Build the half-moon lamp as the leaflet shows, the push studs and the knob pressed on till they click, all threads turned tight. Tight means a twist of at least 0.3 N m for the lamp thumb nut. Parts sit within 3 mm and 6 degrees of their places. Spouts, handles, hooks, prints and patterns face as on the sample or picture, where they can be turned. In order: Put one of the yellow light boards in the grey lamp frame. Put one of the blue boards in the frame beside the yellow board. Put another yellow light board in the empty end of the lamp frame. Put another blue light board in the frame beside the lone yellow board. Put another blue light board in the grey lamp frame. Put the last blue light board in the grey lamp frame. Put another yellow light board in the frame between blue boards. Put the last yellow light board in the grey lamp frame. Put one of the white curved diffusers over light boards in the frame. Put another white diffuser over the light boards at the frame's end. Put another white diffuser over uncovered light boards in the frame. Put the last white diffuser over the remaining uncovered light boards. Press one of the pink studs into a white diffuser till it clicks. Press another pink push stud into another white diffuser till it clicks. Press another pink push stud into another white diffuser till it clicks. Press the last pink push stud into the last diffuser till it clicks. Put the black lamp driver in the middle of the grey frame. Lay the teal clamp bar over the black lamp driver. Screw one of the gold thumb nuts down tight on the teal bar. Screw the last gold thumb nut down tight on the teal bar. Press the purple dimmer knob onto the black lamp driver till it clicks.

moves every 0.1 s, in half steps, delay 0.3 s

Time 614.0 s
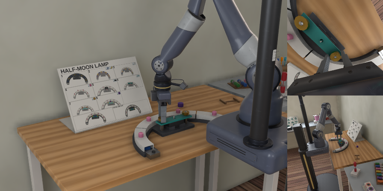C519 R519644578500600499534500406038e557512562

R502500501502390499500
R500500500500392500500
R502498499500392500500
R502498499500390500500
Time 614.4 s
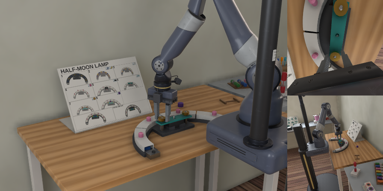C519 R519644578500600500593500462038e557512562

R502500499500388500500
R502500501500392500500
R502498501500392500500
R502498499500390500500
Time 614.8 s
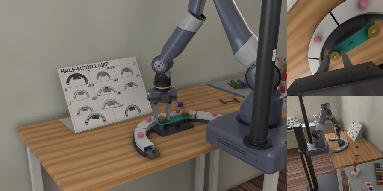C519 R519644578499600500590500543038e557512562

R502498499501388502500
R502500499501390502500
R502500499502390499500
R500500500502390499500
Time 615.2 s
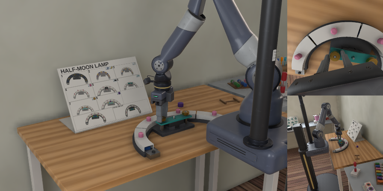C519 R519644578499600500529501596038e558512562

R502498501500392500500
R502498501500392500500
R502498499500392500500
R502500499500390500500
